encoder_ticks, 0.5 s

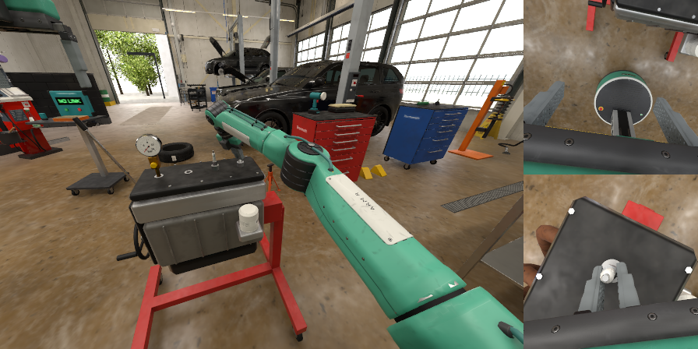R joints 102 2 -87 30 67 -97 77, 848 -162 48, 25 -35 -90, -80 -60 0, 16. L joints 148 16 -135 50 144 -111 21, 614 237 336, 0 0 -100, 0 -100 0, 110. Torso joints 447. Camera 143 -28 336, 84 -28 -47, -32 -95 0
3207,2070,1064,2386,2809,939,2927,16,3732,2232,509,2616,3691,783,2290,110,447

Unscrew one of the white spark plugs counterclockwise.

3208,2175,1065,2570,2850,1004,2782,0,3733,2233,509,2619,3691,784,2291,110,447
